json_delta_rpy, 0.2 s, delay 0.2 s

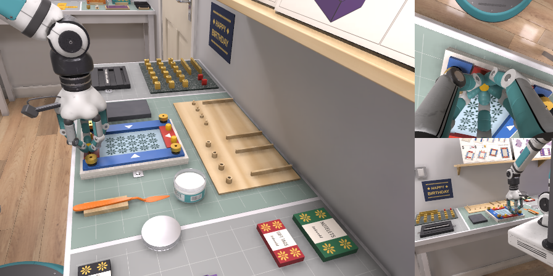R 361 -40 43, 0 0 -100, 77 64 0, 9, tips 0 -11 145, 11 -4 145, 8 11 145, -7 11 146, -11 -3 145. Base. Camera 230 -668 462, 51 66 -55, 81 -58 6

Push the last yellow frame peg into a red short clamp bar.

{"arm": {"position": {"x": 0.0, "y": 0.4, "z": -1.9}, "grip": 0.21}}
